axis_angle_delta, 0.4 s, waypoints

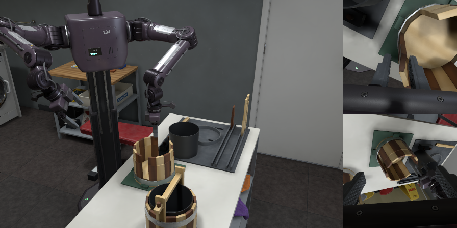R 537 -187 1216, -18 54 -82, -86 32 40, 110. L 459 162 1004, 0 0 -100, 94 -34 0, 27. Base. Camera 1727 -247 1778, -83 32 -45, 37 93 -1

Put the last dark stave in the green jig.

right position: -0.1 0.2 0.0
left position: -3.7 12.8 2.6; rotation: -0.03 0.02 1.00 15.5
base: 0.0 0.0 0.0
